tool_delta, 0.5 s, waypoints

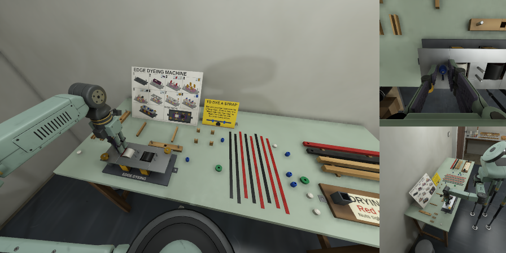R -303 455 349, 0 100 0, 98 0 -20, 24. Base. Camera 554, 0 70 72, 100 0 0

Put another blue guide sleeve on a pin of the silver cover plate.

R503517463500500500512 B500500500
